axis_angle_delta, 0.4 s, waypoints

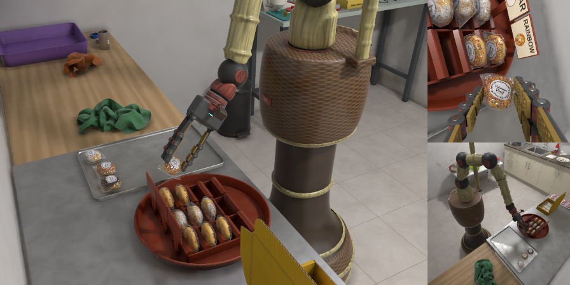R 652 278 101, 68 15 -71, 73 -18 66, 46. Base. Camera 980 1226 778, -36 -77 -53, -91 43 -1

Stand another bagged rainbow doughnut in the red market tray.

position: -2.1 4.0 1.0; rotation: -0.61 -0.16 0.77 49.5; gripper: 4.5
base: 0.0 0.0 0.0
